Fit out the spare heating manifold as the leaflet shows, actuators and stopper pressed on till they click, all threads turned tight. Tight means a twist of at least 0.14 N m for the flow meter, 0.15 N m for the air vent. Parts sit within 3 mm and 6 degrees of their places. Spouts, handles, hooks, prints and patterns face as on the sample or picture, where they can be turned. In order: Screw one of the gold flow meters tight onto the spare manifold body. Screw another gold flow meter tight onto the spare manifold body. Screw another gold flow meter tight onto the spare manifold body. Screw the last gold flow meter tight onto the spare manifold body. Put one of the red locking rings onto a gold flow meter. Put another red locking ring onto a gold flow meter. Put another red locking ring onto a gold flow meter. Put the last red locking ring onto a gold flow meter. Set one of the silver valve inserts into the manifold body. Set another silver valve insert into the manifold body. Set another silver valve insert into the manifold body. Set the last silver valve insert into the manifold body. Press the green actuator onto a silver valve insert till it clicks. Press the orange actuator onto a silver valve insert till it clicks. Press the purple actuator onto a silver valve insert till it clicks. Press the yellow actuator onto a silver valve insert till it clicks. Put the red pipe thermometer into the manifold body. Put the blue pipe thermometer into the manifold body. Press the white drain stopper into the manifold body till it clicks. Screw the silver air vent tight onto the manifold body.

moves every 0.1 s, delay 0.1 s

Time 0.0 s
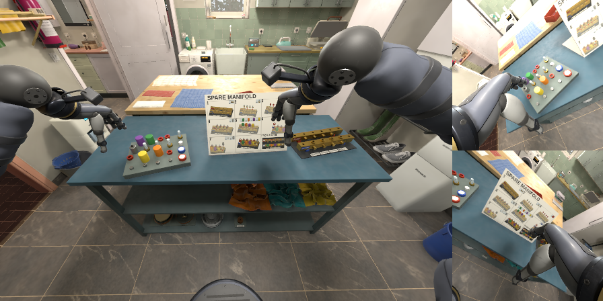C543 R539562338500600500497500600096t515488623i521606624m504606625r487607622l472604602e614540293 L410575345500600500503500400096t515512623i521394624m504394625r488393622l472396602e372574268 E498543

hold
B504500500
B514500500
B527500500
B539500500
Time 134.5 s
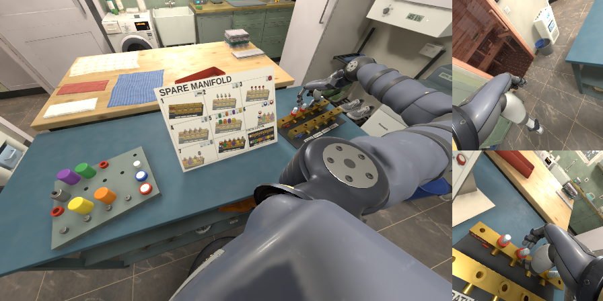C552 R591604397499600500445499583031t512523624i525569625m506568625r490542557l478541552e615554300 L359570175500600500596500473096t515512623i521394624m504394625r488393622l472396602e446520118 E455552

R473464475500494500500r500499504l500500503
R468468469499492500500r500500503l500500503
R465472467499490500500t501500501r500500502e504499487
R463476466500488501500r500500502l500500502
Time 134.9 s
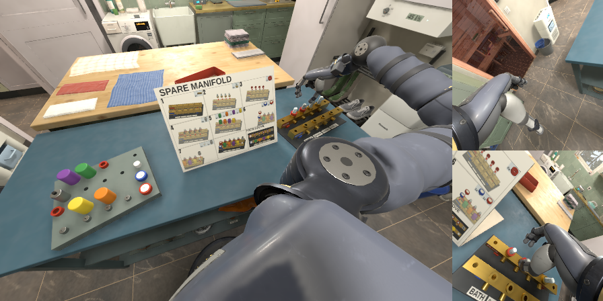C552 R581589388501600500438500578039t514520624i524574625m506573625r490541563l478540557e616550294 L359570175500600500596500473096t515512623i521394624m504394625r488393622l472396602e446520119 E455552

R463478466500486501500r500500502
R460481466499484500500r500500502
R456483468499483500500l501499501
R453487472499483501500l501499501
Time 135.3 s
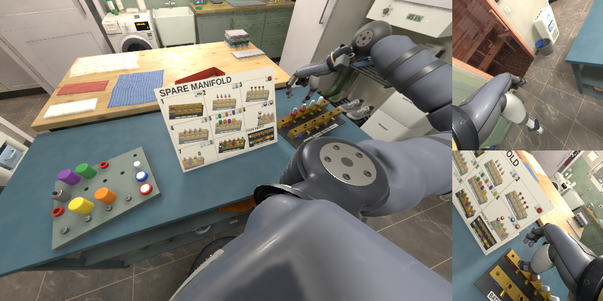C552 R567581375501600501425500567039t515520625i524574625m506573625r490541565l478540558e617551290 L359571175500600500596500473096t515512623i521394624m504394625r487393622l472396602e446520118 E455552

R450490477499484501500e496502519
R448492481499486501500e493501526
R447493483500488501500e491498529
R447494484500490500500e487497535
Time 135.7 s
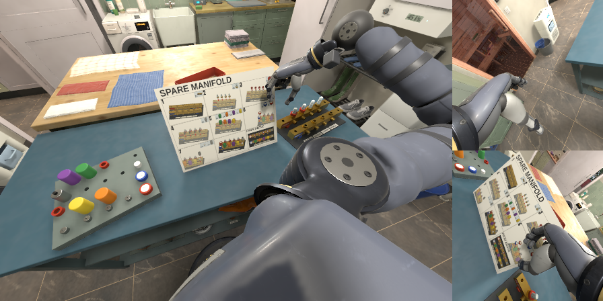C552 R543575362500600500411500545039t515520625i524574625m506573625r490541566l479539559e616551297 L359571175500600500596500473096t515512623i521394624m504394625r488393622l472396602e446520119 E455552

R446494485500491500500
R446495485500492501500
R446497484499493501500
R447497484499495500500
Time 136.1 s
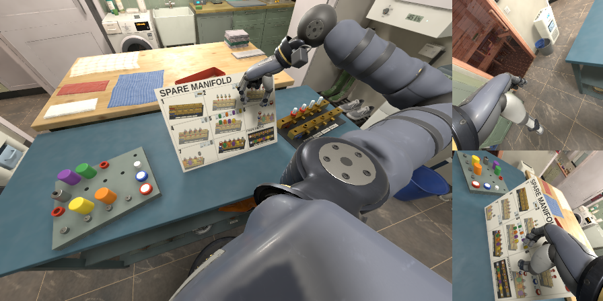C552 R523573356501600501406500533039t515520625i524574625m506573625r490541566l479539559e609549313 L359571175500600500596500473096t515512623i521394624m504394625r487393622l472396602e446520119 E455552

R447497483500496500500
R448498480
R448499478
R449500477500502501500
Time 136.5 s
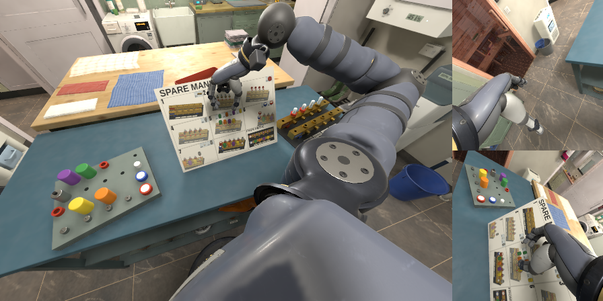C552 R499572349501600500403501526039t515520625i524574625m506573625r490541566l479539559e595549333 L359571175500600500596500473096t515512623i521394624m504394625r488393622l472396602e446520118 E455552

R450501476500504501500
R450502475500506500500e443498532
R450504475500508500500e438497529
R449506478500511501500e433498523
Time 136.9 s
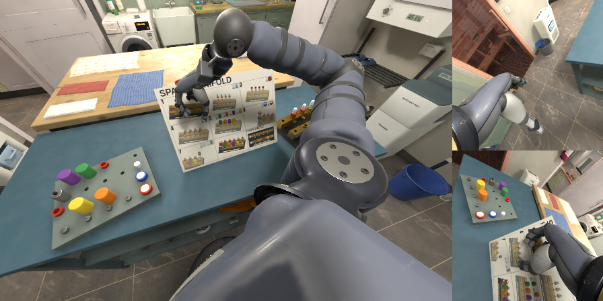C552 R477572338500600500404500529039t515520625i524574625m506573625r490541566l479539559e572550349 L359571175500600500596500473096t515512623i521394624m504394625r488393622l472396602e446520118 E455552

R450509481500514501500e433498517
R458509487500517500500
R466509493500518500500
R463512496500517501500
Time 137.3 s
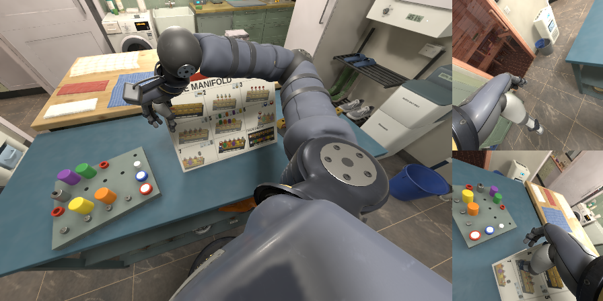C552 R454575329501600500413501549039t515520625i524574625m506573625r490541566l479539559e543548356 L359571175500600500596500473096t515512623i521394624m504394625r488393622l472396602e446520118 E455552

R456517498500515501500
R450520498500512500500
R447520498501510500500
R447520497501508500500
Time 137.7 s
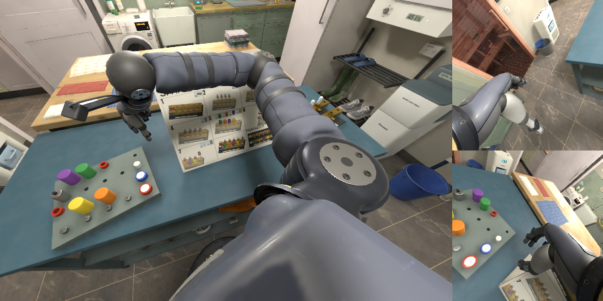C552 R438581328500600499425500566039t515520625i524574625m506573625r490541566l479539559e520550355 L359571175500600500596500473096t515512623i521394624m504394625r488393622l472396602e446520119 E455552

R448520497500507500500
R449521498500507501500e456504481
R449521499500507501500e458506478
R451520499500506501500e460507476
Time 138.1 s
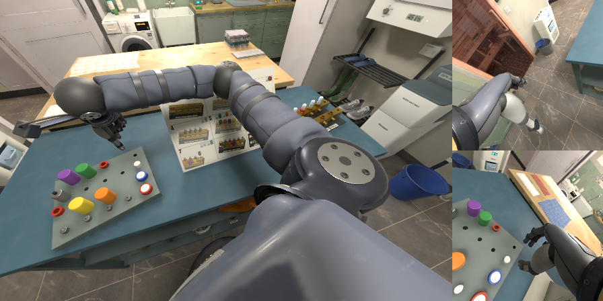C552 R413591327501600500435501576039t515520625i524574625m506573625r490541566l479539559e499552348 L359570175500600500596500473096t515512623i521394624m504394625r488393622l472396602e446520119 E455552

R454520498500506501500
R460519499500505501500
R467517499500504501500
R476516500500503500500
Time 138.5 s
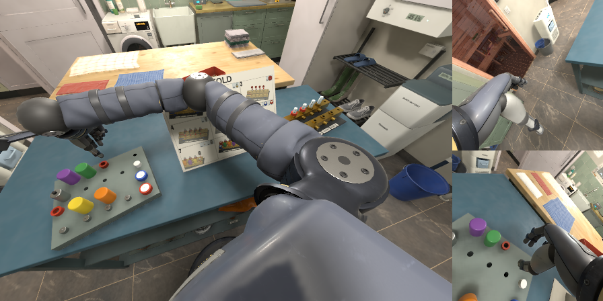C552 R393599326500600500442500581039t515520625i524574625m506573625r490541566l479539559e483555337 L359570175500600500596500473096t515512623i521394624m504394625r487393622l472396602e446520119 E455552

R483515500500502500500
R491513501
R497510501
R500505500
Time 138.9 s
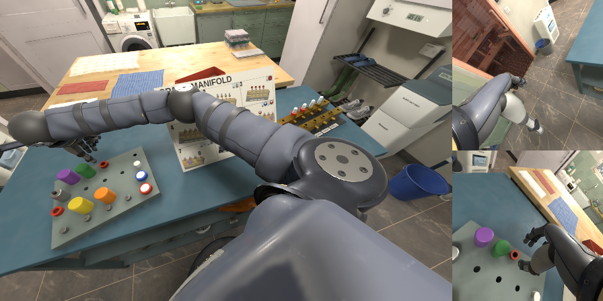C552 R385605326501600500445501583039t515520625i524574625m506573625r490541566l479539559e476558330 L359570175500600500596500473096t515512623i521394624m504394625r488393622l472396602e446520119 E455552

hold
hold
R500504501
R500510501
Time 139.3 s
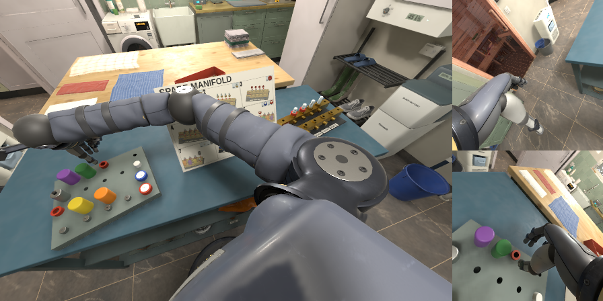C552 R385607325500600500445500583039t515520625i524574625m506573625r490541566l479539559e476559330 L359570175500600500596500473096t515512623i521394624m504394625r488393622l472396602e446520119 E455552

R500517501
R500521501
R500521500
R500517500t500505500i500496500m500496500e501504499
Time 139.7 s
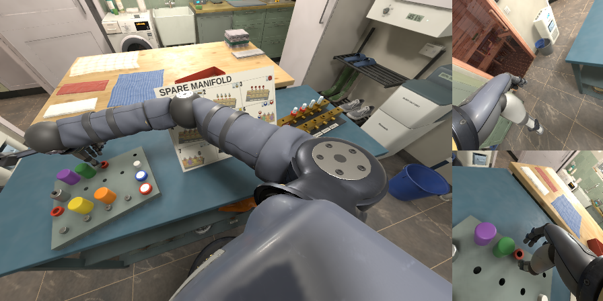C552 R385613326500600500444500583039t515520625i524574625m506573625r490541566l479539559e476563330 L359570175500600500596500473096t515512623i521394624m504394625r488393622l472396602e446520118 E455552

R501512500t500506500i500489500m500490500e500503499
R501507500t500506500i500495500m500495500e501502500
R500505500t500505500i500494500m500495500e500504499
R500502501t500501500i500499500m500499500e500502500
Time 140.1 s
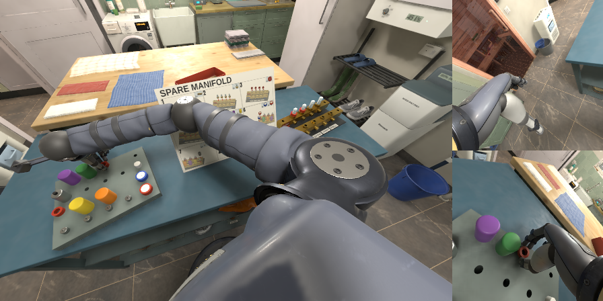C552 R385620326500600500444500583026t515525625i524566626m506566625r490541566l479539559e476566329 L359571175500600500596500473096t515512623i521394624m504394625r487393622l472396602e446520119 E455552

Rt501507498i499495499m500496499r500500499l500500499
Rt501515496i499492498m500493498r500500497l500500497
Rt501518494i499491497m500492497l501500497
Rt501516495r500500497
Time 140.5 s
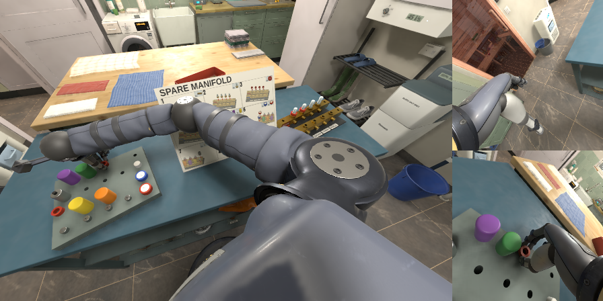C552 R385620326500600500445500583022t515528624i524565625m506565625r490541566l479539559e476566329 L359571175500600500596500473096t515512623i521394624m504394625r488393622l472396602e446520119 E455552

R500499500i498491498m499492497r500500497l501501498
R500494500l500500498
R502487500r500500497l500500498
R512480500500499500500t502515496l500500498
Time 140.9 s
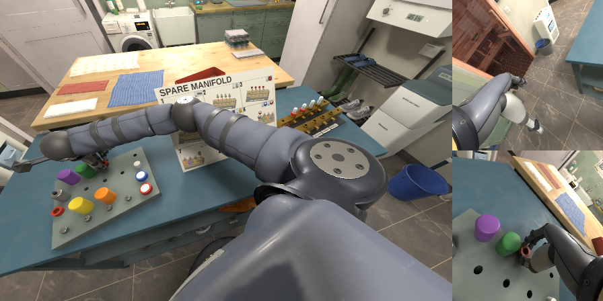C552 R385619326500600500445500583020t515529624i524564626m506564625r491541561l479540555e476565329 L359571175500600500596500473096t515512623i521394624m504394625r487393622l472396602e446520118 E455552

R523476501500497500500t501514496i499492497m500493497r499500497l500501498
R535474502500495500500t501513497m500494498l500501498
R542473502500494500500t501512497i499493498r500501498e535487530
R546472502500494500500i499494498r500501498l500501499e538485529
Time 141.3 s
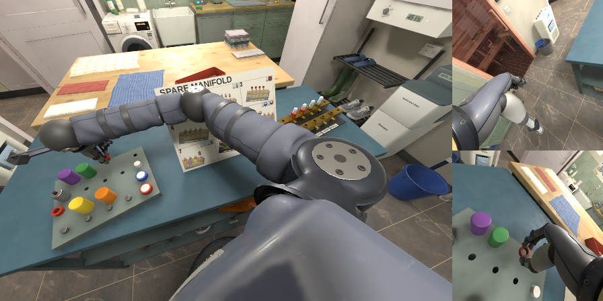C552 R391611326500600500442500581020t515529624i523564625m506564625r490540559l479540553e484562337 L359571175500600500596500473096t515512623i521394624m504394625r488393622l472396602e446520119 E455552

R548473501500494499500t501512497m500495498l500501499e539485526
R548474501500493499500r500501499
R548474501499493499500
R549474502499494499500r500502499
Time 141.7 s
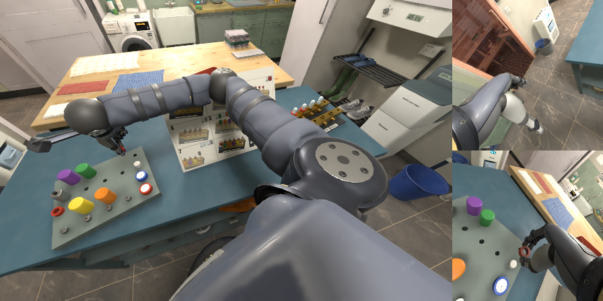C552 R414598327499600501434499575021t515528624i523564625m506564625r490542557l478542551e501556349 L359571175500600500596500473096t515512623i521394624m504394625r487393622l472396602e446520119 E455552

R549475502499494500500
R549475502500493500500
R549475502500493499500
R549476503499494499500e550488506
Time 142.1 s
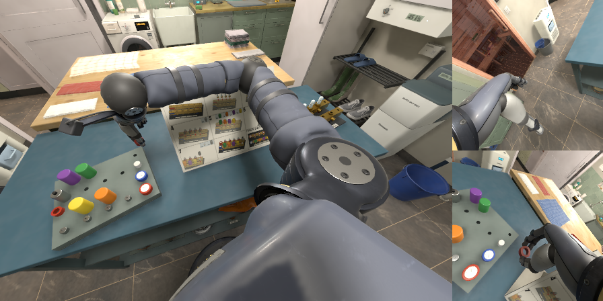C552 R432588327499600500428499569021t515528624i523564625m506564625r490543556l478542551e520552355 L359571175500600500596500473096t515512623i521394624m504394625r487393622l472396602e446520118 E455552

R549478506499494499500e553488502
R549481511500495499500
R550484516500496499500
R550488520
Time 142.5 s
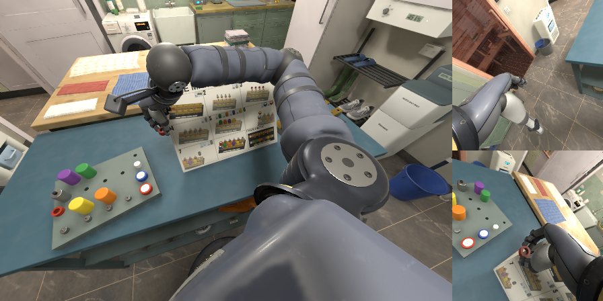C552 R456577330500600501421499562021t515528624i523564625m506564625r490543556l478542551e543548357 L359571175500600500596500473096t515512623i521394624m504394625r487393622l472396602e446520119 E455552

R549492522499498500500
R549494523
R549496523
R549497523
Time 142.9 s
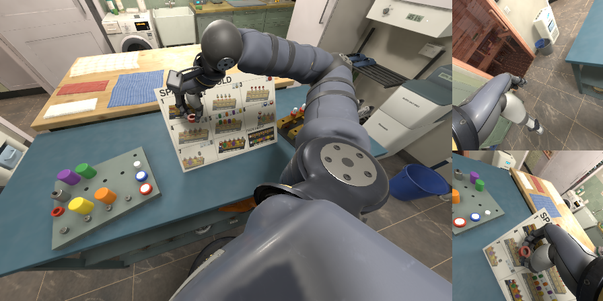C552 R475574338499600500419500559021t515528624i523564625m506564625r490543556l478542551e572549349 L359571175500600500596500473096t515512623i521394624m504394625r487393622l472396602e446520118 E455552

R549498523
R549498523500501499500
R549499523
R550501522500502500500e537503456
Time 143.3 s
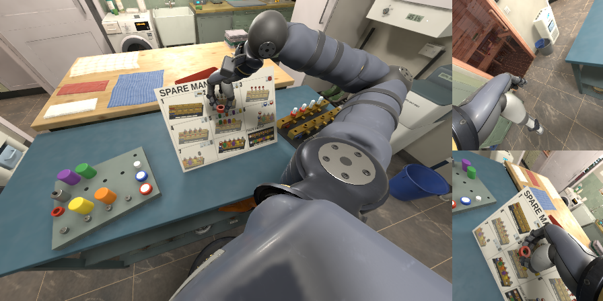C552 R499572349500600500420500560021t515528624i523564625m506564625r490543556l478542551e595549332 L359571175500600500596500473096t515512623i521394624m504394625r488393622l472396602e446520118 E455552

R550502520500503500500e531506457
R550503519500503500500e525505459
R551504519500503500500e521504460
R552504517500504500500e517505461
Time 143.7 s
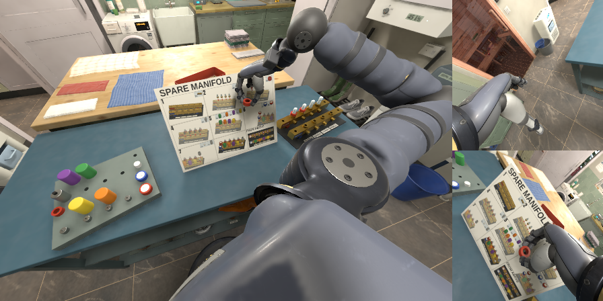C552 R518573357500600500422500562021t515528624i523564625m506564625r490543556l478542551e609551313 L359571175500600500596500473096t515512623i521394624m504394625r487393622l472396602e446520118 E455552

R552504515500505499500e514506465
R551504516500506499500e510505471
R550504517500506499500e508505475
R549506521500505499500e505506483
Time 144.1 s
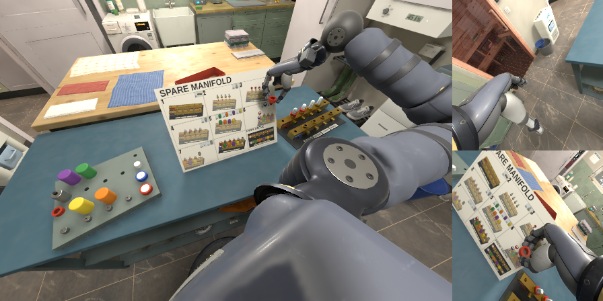C552 R543575366500600500427500568021t515528624i523564625m506564625r490543556l478542551e615553298 L359571175500600500596500473096t515512623i521394624m504394625r487393622l472396602e446520119 E455552

R547509525500505500500
R545513528500505500500
R544514529501505499500
R543515529501505499500
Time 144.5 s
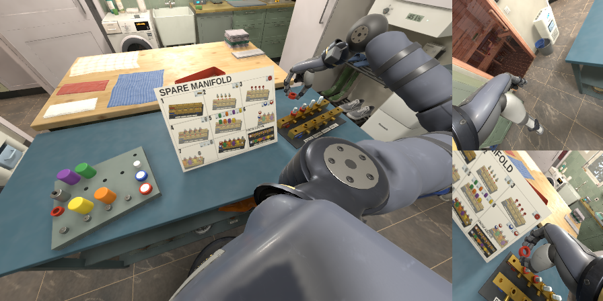C552 R562578374499600499431500573021t515528624i523564625m506564625r490543556l478542551e617554293 L359570175500600500596500473096t515512623i521394624m504394625r488393622l472396602e446520119 E455552

R542516530500505500500
R541517531500505500500e496504514
R540517531500505499500e495504516
R538517529501505499500e495502516
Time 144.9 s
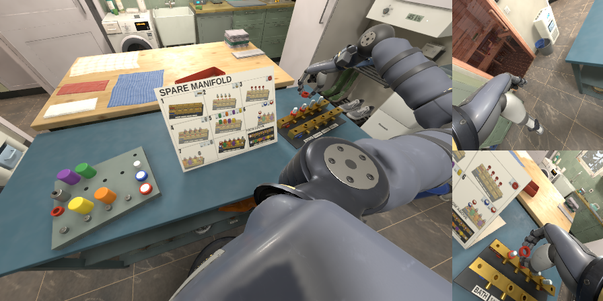C552 R582586389499600499438500578021t515528624i523564625m506564625r490543556l478542551e616555297 L359571175500600500596500473096t515512623i521394624m504394625r487393622l472396602e446520119 E455552

R535517526501504499500e494502518
R530515523501503499500
R524514520500503500500
R518515515500503500500
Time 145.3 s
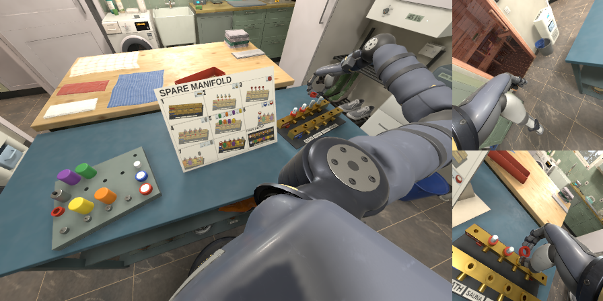C552 R598593400500600500442500582021t515528624i523564625m506564625r490543556l478542551e613556305 L359571175500600500596500473096t515512623i521394624m504394625r487393622l472396602e446520118 E455552

R513514510
R507511505
R502508501
R500505500
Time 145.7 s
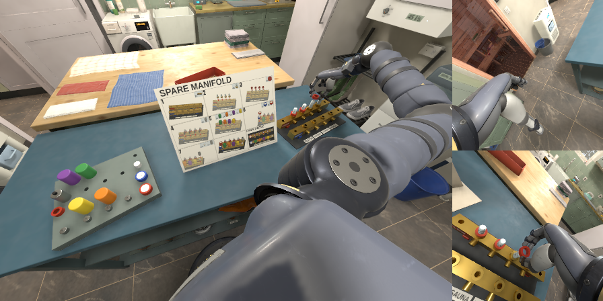C552 R604599405500600500444500583021t515528624i523564625m506564625r490543556l478542551e611557309 L359571175500600500596500473096t515512623i521394624m504394625r487393622l472396602e446520118 E455552

R500503500
hold
hold
hold
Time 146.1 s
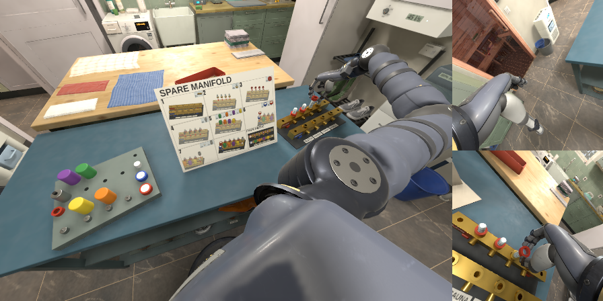C552 R604601405500600500444500583021t515528624i523564625m506564625r490543556l478542551e611557309 L359571175500600500596500473096t515512623i521394624m504394625r487393622l472396602e446520118 E455552

R500501499t500512497m500494498
R500503499
R499504499
R499505500t501515496i499493498m500493497
R500506500t502523492i499489497m500489495r500500501
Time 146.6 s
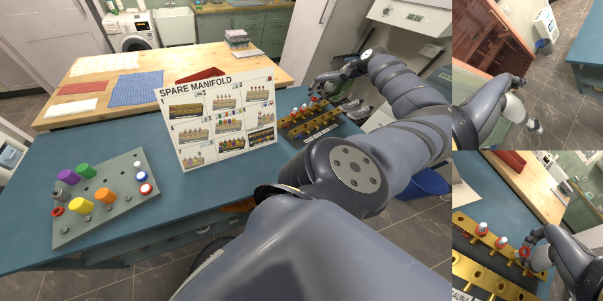C552 R604602405500600500444500583021t514528624i523564625m506564625r490543556l478542551e611557309 L359571175500600500596500473096t515512623i521394624m504394625r488393622l472396602e446520118 E455552

R500507500t502526491i498487496m499487495
R500507500i498487496m499487495r499500500
R500507500t503526491
R500505500
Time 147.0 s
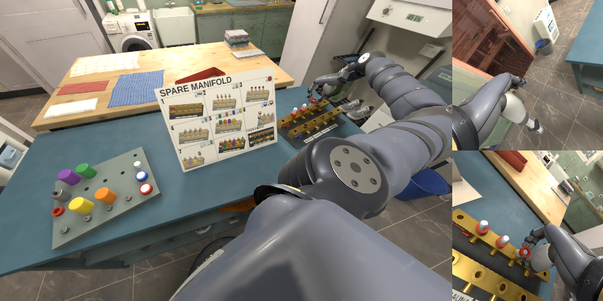C552 R604605405500600500444500583019t513529624i524562625m506564625r490543556l478542551e611558309 L359571175500600500596500473096t515512623i521394624m504394625r488393622l472396602e446520119 E455552

hold
hold
hold
R500506500500505500500t505529489i498487495m500485493
R500511500500510500500i498486495
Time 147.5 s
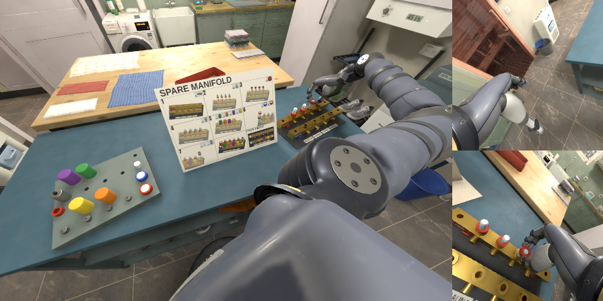C552 R604606405500600500444500583019t513529624i524562625m506564625r489543556l478542551e611558309 L359571175500600500596500473096t515512623i521394624m504394625r487393622l472396602e446520119 E455552

R500513500500512500500t505530488
R500513500500512500500
R500513500500512500500
R500512500500511500500
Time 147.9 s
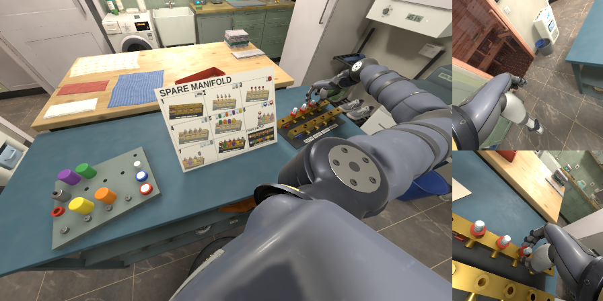C552 R604610405500600500456500590019t514529624i524562625m507563625r489543556l478542551e612558306 L359571175500600500596500473096t515512623i521394624m504394625r487393622l472396602e446520119 E455552

R500509500500511500500
R501508500499511500500
R501508500499507500500
Rt509529489m499484493
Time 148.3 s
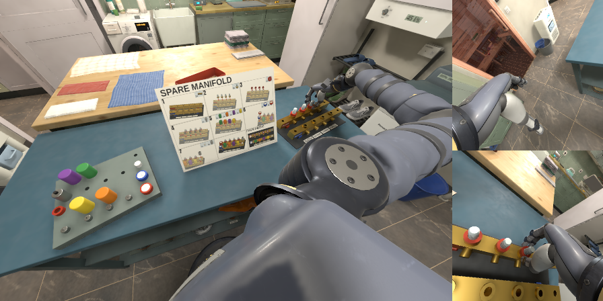C552 R604612406500600501474499597018t511530624i524561625m507564625r489543556l478542551e614556305 L359571175500600500596500473096t515512623i521394624m504394625r488393622l472396602e446520119 E455552

hold
hold
R501504500t505515496i498494498m499491497
R501501500t499500500i499500500m499500500
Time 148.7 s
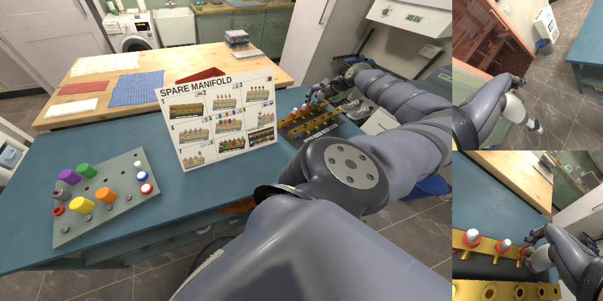C552 R604612406500600501476499597018t512530624i524561625m507564624r489543556l478542551e614556304 L359571175500600500596500473096t515512623i521394624m504394625r487393622l472396602e446520119 E455552

R501499501t499499500i500501500m500501500
R501497500t500498500i500502500m500503500
R501491500t500497500i500503500m500504500
R500484499t501493500i500509500m500508500r500499502l500499501
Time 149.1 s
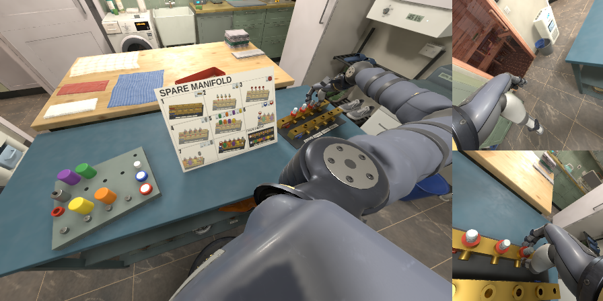C552 R604611405500600500476500597024t511526624i524564625m507567625r489543556l478542551e614555303 L359571175500600500596500473096t515512623i521394624m504394625r488393622l472396602e446520118 E455552

R496474497t502493500i500510500m500506500r500500504l501497503e502497496
R491467493500498500500t503496500i500507500r500499504l501498505e502497494 Le500501500
R481465484500493500500l500499503
R471467475500489500500t502500500r501497504l500500502
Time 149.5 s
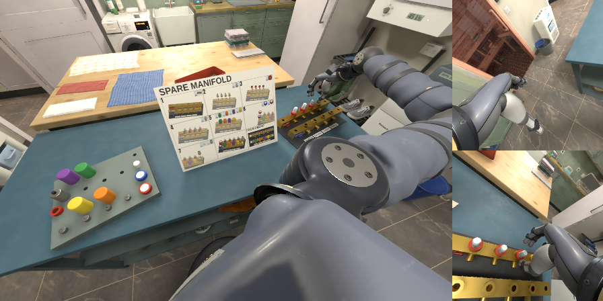C552 R602600404500600500475500597039t513520624i524573625m507573625r490542560l479539554e614553302 L359570175500600500596500473096t515512623i521394624m504394625r488393622l472396602e446520118 E455552

R464474468500486500500l501500502
R461479465499485500500r500498503l501500502
R460483464499483500500r500500502
R460485464499482500500l500500502e503504486
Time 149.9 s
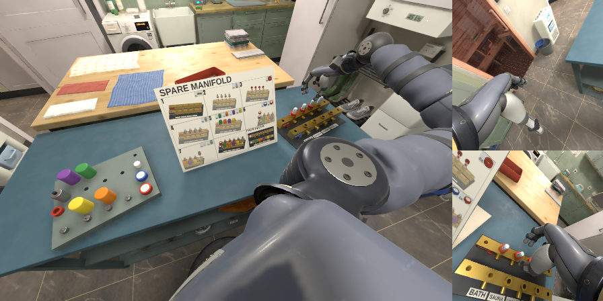C552 R586588389501600500454500589039t515520624i524574625m507574625r490539564l479539557e617552294 L359571175500600500596500473096t515512623i521394624m504394625r488393622l472396602e446520119 E455552

R460488464500481501500r500501501e502507488
R461490465500480501500r500501501l500500502e501506492
R461492468499480501500e500504498
R460495470499480501500
